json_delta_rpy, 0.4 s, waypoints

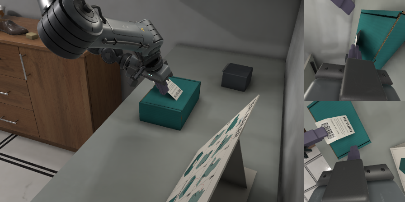R 350 -83 155, 24 39 -89, 85 -52 0, 0. L 310 26 139, 92 -20 -34, -33 7 -94, 0. Base. Camera 478 -994 670, -16 84 -52, 98 19 0

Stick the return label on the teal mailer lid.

{"right": {"position": {"x": 21.2, "y": 91.0, "z": -26.9}, "rotation": {"roll": 0.0, "pitch": 0.0, "yaw": -0.7}}, "left": {"position": {"x": 1.3, "y": 1.8, "z": -34.4}, "rotation": {"roll": 0.2, "pitch": -0.1, "yaw": -0.5}}, "base": {"forward": 0.1, "left": 0.1, "turn_left": 0.0}}
